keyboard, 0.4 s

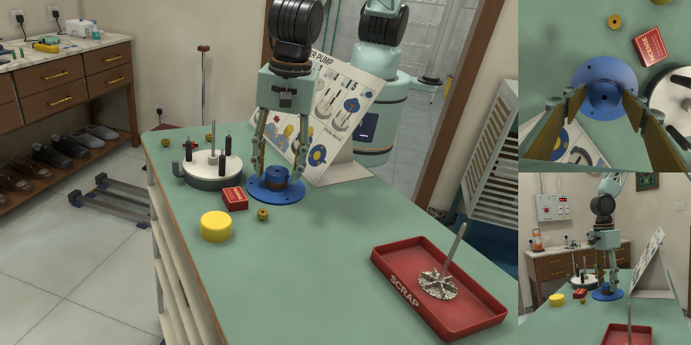R 79 446 782, 0 100 0, -97 0 25, 74. Camera 499, 4 50 86, 100 -8 0

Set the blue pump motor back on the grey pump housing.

> f3
